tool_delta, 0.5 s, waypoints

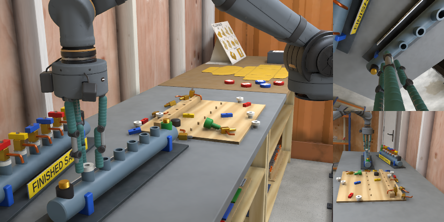R -165 296 712, -1 100 0, 44 0 90, 32. Base. Camera 397, -1 27 96, 100 2 0

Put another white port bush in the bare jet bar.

R500502496500499500504 B500500500
